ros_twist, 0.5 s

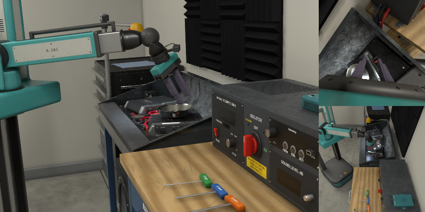R 656 344 985, 32 32 -89, -13 -92 -38, 42. Camera 1457 -1221 1340, -49 84 -22, 87 49 -5

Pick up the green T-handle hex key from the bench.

twist: {linear: {x: 0.115, y: -0.251, z: 0.015}, angular: {x: -0.21, y: 0.36, z: -0.36}}
gripper: {position: 0.042}
